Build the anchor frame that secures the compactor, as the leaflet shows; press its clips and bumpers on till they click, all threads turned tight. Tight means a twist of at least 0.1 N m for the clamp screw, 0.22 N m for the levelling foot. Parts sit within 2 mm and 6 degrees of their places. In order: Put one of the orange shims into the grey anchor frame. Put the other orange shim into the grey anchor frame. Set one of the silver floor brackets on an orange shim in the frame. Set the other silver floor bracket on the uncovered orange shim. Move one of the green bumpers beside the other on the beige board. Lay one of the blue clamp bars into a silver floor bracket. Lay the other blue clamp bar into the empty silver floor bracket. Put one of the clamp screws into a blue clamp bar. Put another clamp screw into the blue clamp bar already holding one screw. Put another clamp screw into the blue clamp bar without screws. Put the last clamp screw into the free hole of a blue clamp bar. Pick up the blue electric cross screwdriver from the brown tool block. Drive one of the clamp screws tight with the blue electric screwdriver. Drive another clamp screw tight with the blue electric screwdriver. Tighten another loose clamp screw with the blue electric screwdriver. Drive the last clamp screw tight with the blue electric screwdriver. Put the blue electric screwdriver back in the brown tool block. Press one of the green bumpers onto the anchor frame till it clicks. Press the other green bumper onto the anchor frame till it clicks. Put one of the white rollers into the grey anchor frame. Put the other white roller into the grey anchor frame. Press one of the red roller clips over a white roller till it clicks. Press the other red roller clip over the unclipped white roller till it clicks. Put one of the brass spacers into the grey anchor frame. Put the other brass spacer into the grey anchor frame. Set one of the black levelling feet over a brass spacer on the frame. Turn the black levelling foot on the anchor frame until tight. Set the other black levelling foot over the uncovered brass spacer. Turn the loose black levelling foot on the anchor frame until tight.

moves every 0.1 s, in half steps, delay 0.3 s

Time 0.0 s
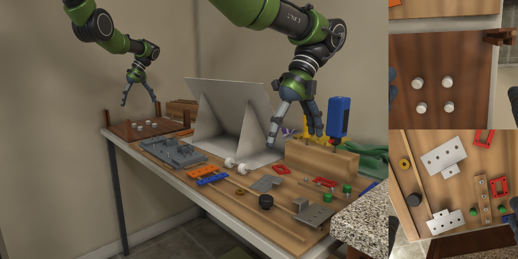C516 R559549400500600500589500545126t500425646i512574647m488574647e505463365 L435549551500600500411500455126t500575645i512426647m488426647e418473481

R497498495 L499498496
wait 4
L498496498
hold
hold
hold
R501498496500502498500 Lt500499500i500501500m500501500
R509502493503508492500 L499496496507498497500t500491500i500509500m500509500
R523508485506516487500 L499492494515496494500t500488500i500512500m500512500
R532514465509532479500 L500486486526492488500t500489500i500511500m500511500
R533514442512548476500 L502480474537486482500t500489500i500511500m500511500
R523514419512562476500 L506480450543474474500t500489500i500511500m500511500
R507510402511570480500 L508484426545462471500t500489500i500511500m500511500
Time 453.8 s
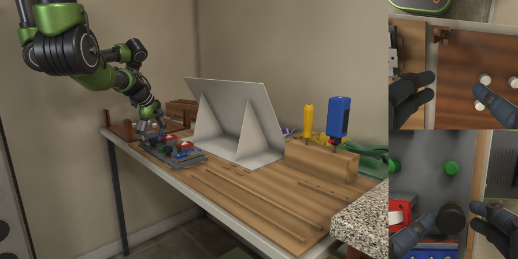C516 R458576487499600498438498422039t500472645i512527647m488527647e434495392 L433549542500600500443500582044t500531646i512470646m488470647e371495480

R498498498
hold
hold
Rt500505500i500495500m500495500
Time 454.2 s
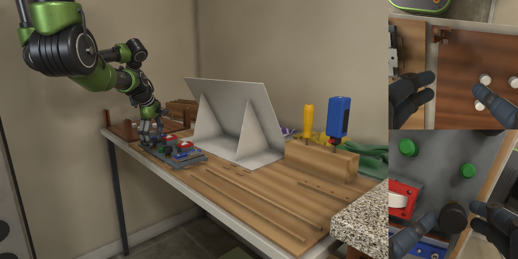C516 R459576488500600500451500413039t500472645i512527647m488527647e434495391 L433549542500600500443500582044t500531646i512470646m488470647e371495480

hold
Rt500505500i500495500m500495500
Rt500499500i500495500m500495500
Rt500499500i500495500m500495500
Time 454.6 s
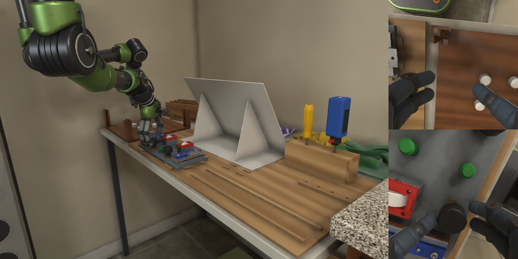C516 R458576488500600500451500413033t500474646i512524647m488524647e434495391 L433549542500600500443500582044t500531646i512470646m488470647e371495480

Ri500495500m500495500
Ri500494500m500495500
Rt500506499i500497499m500497499
Rt500512496i500493497m500493497
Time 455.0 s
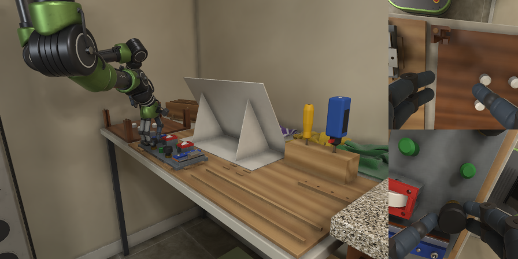C516 R458576488500600500451500413029t500474646i512519647m488519647e434495391 L433549542500600500443500582044t500531646i512470646m488470647e371495480

Rt500518494i500489495m500489495
R500500498500514500500i500488495
R498498498500548500500m500488496
R498498498500582500500i500488496
R498498498500612498500
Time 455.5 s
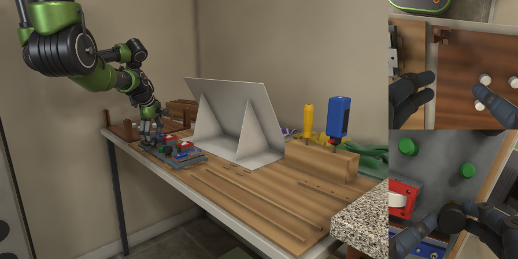C516 R458576488500600500451500413025t500476645i512518646m488518646e434495391 L433549542500600500443500582044t500531646i512470646m488470647e371495480

R498498498500630498500
R498498498500642498500
R500498498500646498500
R500498498498646498500
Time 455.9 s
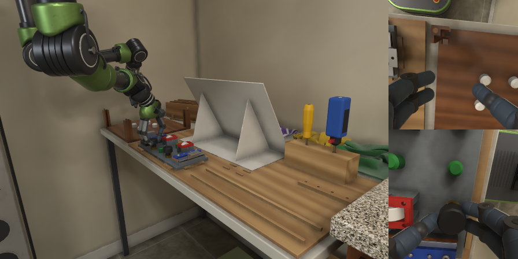C516 R458576488499600499420499440025t500476645i512518646m488518646e435495397 L433549542500600500443500582044t500531646i512470646m488470647e371495480

R500498498498646498500
R500498498498646498500
R500498498498646500500
R500498498498644500500
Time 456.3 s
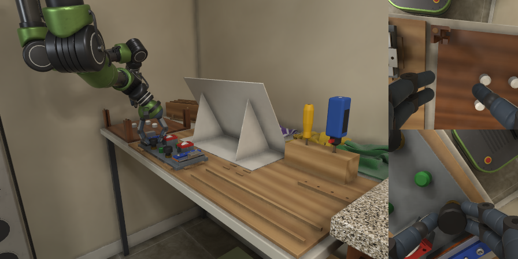C516 R458576488499600501401499514025t500476645i512518646m488518646e435493410 L433549542500600500443500582044t500531646i512470646m488470647e371495480

R501498496498644500500
R501498496498644500500
R501498496498640500500
R499498496498606500500
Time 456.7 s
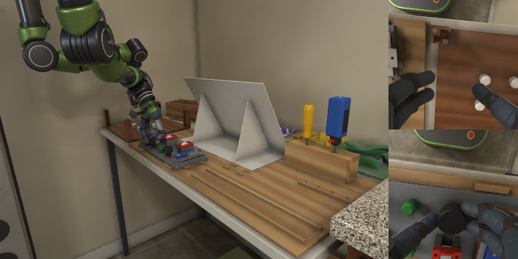C516 R458576488500600501440499580025t500476645i512518646m488518646e438489423 L433549542500600500443500582044t500531646i512470646m488470647e371495480

hold
hold
R499498496
hold
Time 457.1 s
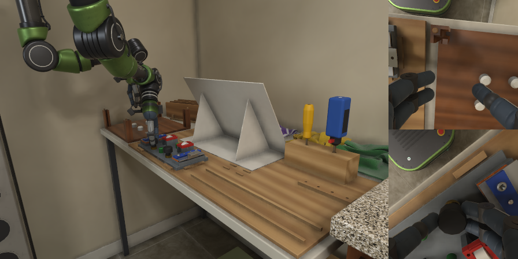C516 R459576488500600500505500600025t500476645i512518646m488518646e442486428 L433549542500600500443500582044t500531646i512470646m488470647e371495480

R499498496500500500500
hold
R498498498
hold
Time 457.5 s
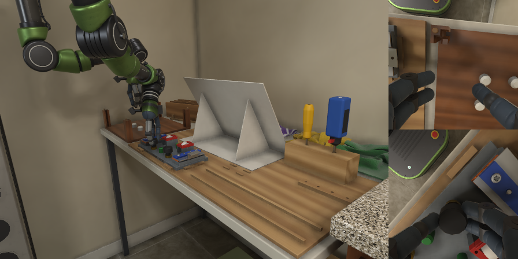C516 R459576488500600500512500599025t500477645i512518647m488519646e443486428 L433549542500600500443500582044t500531646i512470646m488470647e371495479

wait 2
Rt500510497i500491497m500491497
Rt500502499i500498499m500498499
Rt500499500i500501500m500501500
Rt500498500i500502500m500502500
Rt500497500i500503500m500503500
Rt500496500i500504500m500504500
Rt500498500
Rt500501500i500505500m500504500
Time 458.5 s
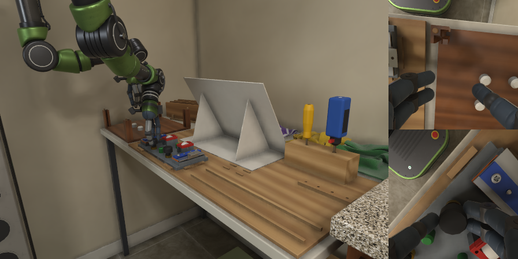C516 R458576488500600500512500599031t500473645i512521647m488522647e443486428 L433549542500600500443500582044t500531646i512470646m488470647e371495480

R500500498500486500500t500501500
R500500498500448500500
R501498496500406500500
R499498496500376500500t500499501
R499498496500362500500
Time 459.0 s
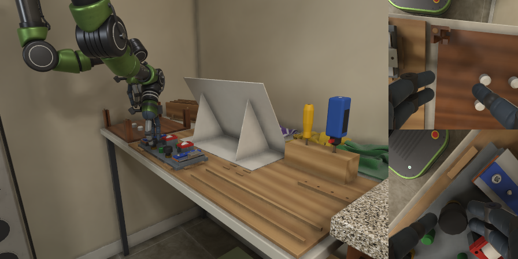C516 R458576488500600500509500600036t500473645i512526647m488526647e442486428 L433549542500600500443500582044t500531646i512470646m488470647e371495480

R499498496500356500500
R499498496500354500500
R501498496500354498500
R499498496500356498500
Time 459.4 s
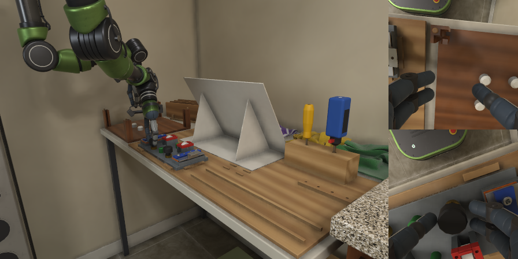C516 R458576488499600500448499585038t500472646i512527647m488527647e438489422 L433549542500600500443500582044t500531646i512470646m488470647e371495480

R499498496500356498500
R499498496500356498500
R501498496500354498500
R501498496502356498500
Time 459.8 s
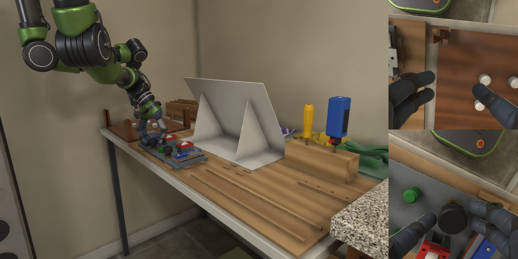C516 R458576488499600500403499523038t500472646i512527647m488527647e435493409 L433549542500600500443500582044t500531646i512470646m488470647e371495480

R500498498502364500500
R500498498504374501500
R502498500504406499500
R504498501504444499500
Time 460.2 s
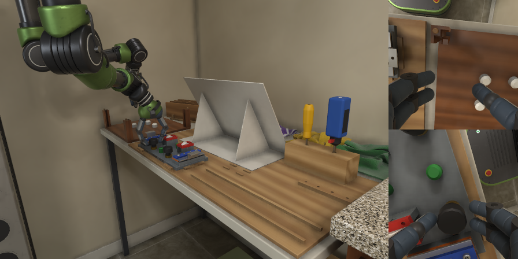C516 R458576488499600499415499447038t500472646i512527647m488527647e435495396 L433549542500600500443500582044t500531646i512470646m488470647e371495480

R502498500
hold
hold
hold
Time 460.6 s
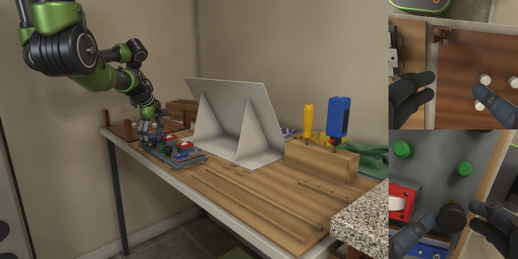C516 R458576488500600500450500414038t500471646i512527647m488527647e434495391 L433549542500600500443500582044t500531646i512470646m488470647e371495480

Rt500506500i500495500m500495500
hold
Rt500506500i500495500m500495500
Rt500501500i500495500m500495500
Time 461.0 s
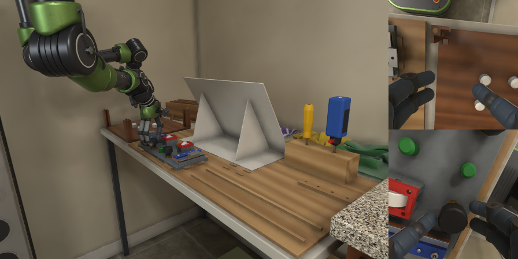C516 R458576488500600500451500413036t500473646i512526647m488526647e434495391 L433549542500600500443500582044t500531646i512470646m488470647e371495480

Rt500500499i500495500m500495500
Ri500494500m500499500
Rt500508498i500497499m500497499
Rt500515495i500494497m500493497
Rt500517495i500492497m500491497
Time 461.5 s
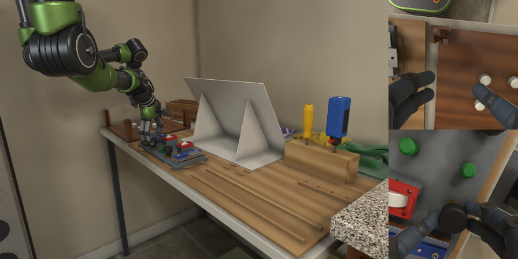C516 R458576488500600500451500413028t500475646i512520647m488520647e434495391 L433549542500600500443500582044t500531646i512470646m488470647e371495480

Rt500515495i500492497
R499498496500514500500i500491497m500491497
R497498495500546500500i500490497m500490497
R497498495500582500500t500516495
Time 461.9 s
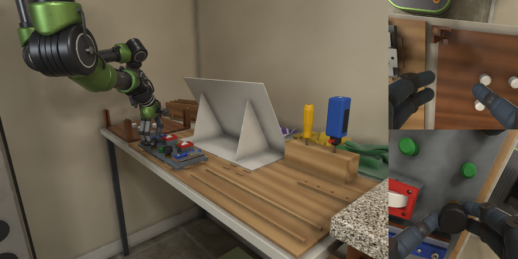C516 R459576488500600500451500413025t500477645i512520647m488520646e434495391 L433549542500600500443500582044t500531646i512470646m488470647e371495480

R498498498500612500500t500517494i500489496m500488496
R498498498500632498500t500518494m500489496
R498498498500642498500
R498498498499646496500
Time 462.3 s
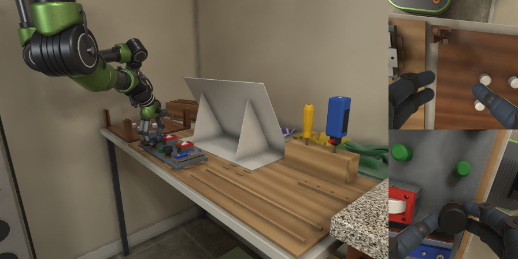C516 R458576488499600499431499428025t500477645i512519646m488519646e435495394 L433549542500600500443500582044t500531646i512470646m488470647e371495480

R498498498498646498500
R498498498498646498500
R498498498498648498500
R498498498498648500500
